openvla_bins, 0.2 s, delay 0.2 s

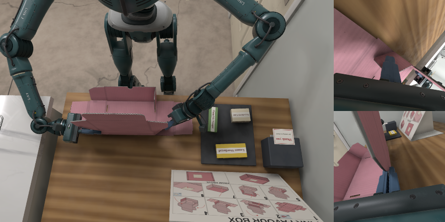R -273 79 881, 97 12 20, -5 95 -32, 2. L 2 63 900, -61 50 61, -62 18 -76, 0. Base. Camera 920, -3 -32 -95

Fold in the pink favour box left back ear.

128 128 128 128 128 128 0 117 122 130 113 154 123 0 128 128 128
